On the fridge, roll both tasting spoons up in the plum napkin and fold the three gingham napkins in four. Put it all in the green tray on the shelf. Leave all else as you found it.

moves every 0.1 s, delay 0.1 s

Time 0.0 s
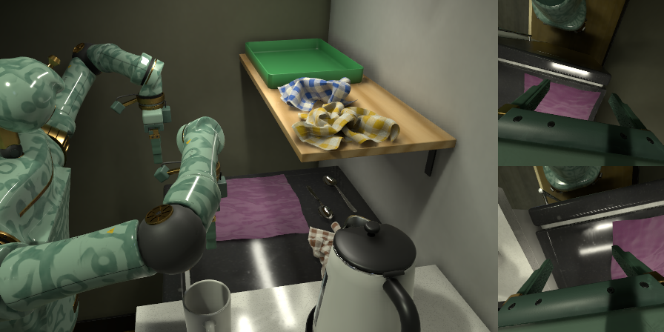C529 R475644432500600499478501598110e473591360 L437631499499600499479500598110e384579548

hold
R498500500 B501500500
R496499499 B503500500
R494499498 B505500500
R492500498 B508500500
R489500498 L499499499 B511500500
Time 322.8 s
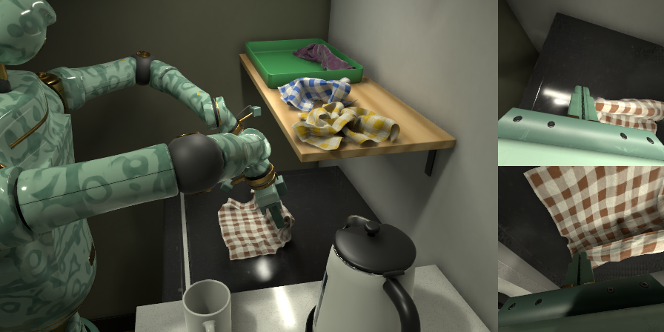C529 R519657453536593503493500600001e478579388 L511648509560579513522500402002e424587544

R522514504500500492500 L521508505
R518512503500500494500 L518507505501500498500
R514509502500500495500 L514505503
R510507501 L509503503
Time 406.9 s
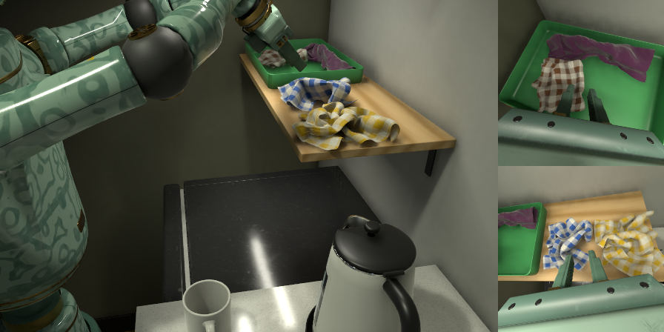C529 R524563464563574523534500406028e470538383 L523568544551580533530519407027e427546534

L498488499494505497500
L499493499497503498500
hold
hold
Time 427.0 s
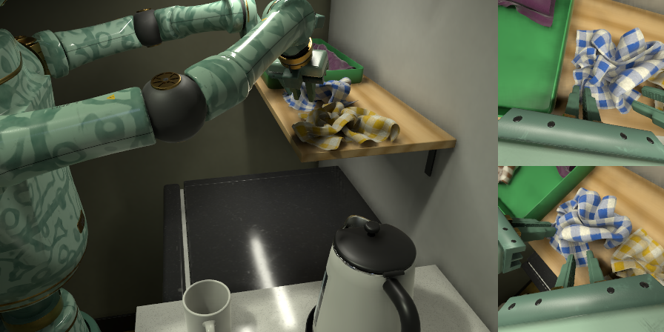C529 R528580467523582553591500460022e474553381 L524586491555583506512499401008e435554526

hold
hold
R500501500
R501501501
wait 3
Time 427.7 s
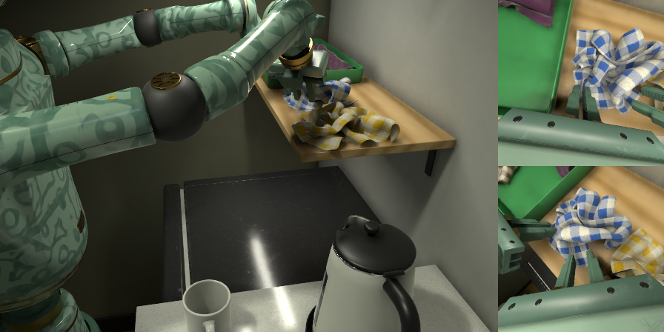C529 R529581467523582553591500460022e474553382 L524586491555583506512499401008e435554526

R501502500500497501500
R502504500501495502496
R502507500501495502500
R502509500501496502500
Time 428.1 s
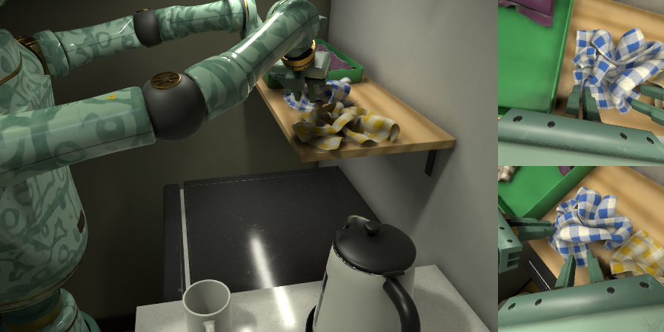C529 R529582467519582554593502464018e473554383 L524586491555583506512499401008e435554526

R502509500500497501500
R502508500
R501506500
R500505500
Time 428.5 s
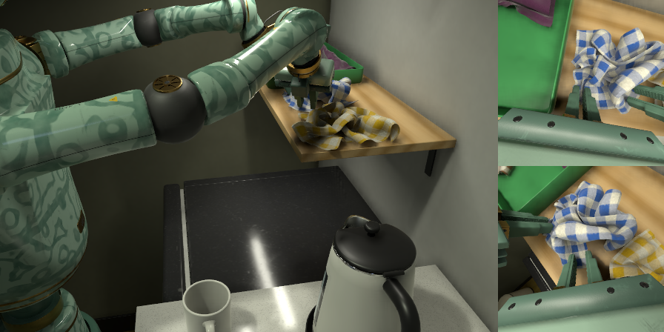C529 R530585467516582555594503467017e473555384 L524586491555583506512499401008e435554526

hold
R500504500
hold
hold
R498504501500500501506
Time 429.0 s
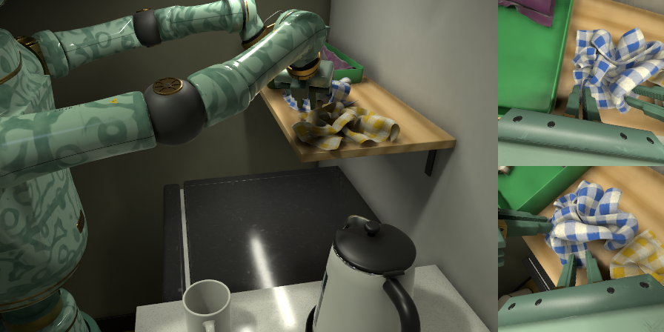C529 R530585467517581556594503467018e473555384 L524586491555583506512499401008e435554526

R497503501500500501509
R497503501
R498503501
R498504501499501500500
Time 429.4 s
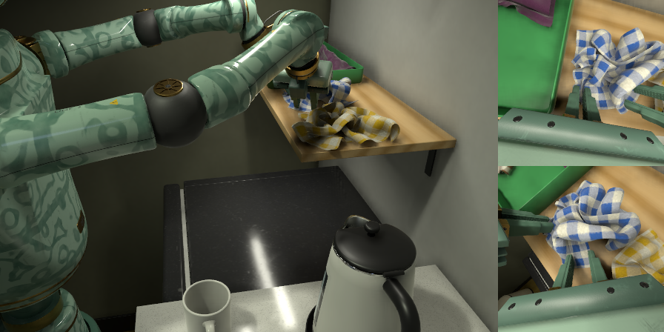C529 R529585468517581556594503467027e474556383 L524586491555583506512499401008e435554526

R499504501499502499500
hold
hold
hold
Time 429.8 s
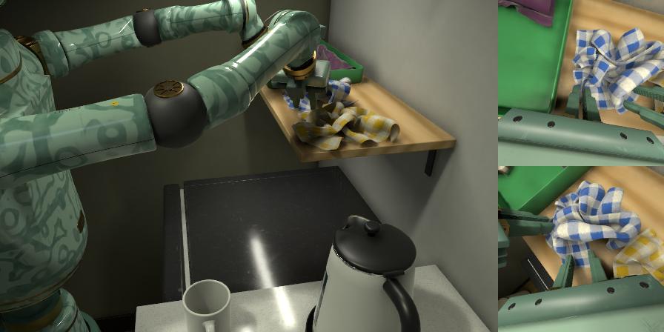C529 R529585468519581555594501465027e474556382 L524586491555583506512499401008e435554526

hold
R499504500499500501493
hold
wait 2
R500504501500500501492
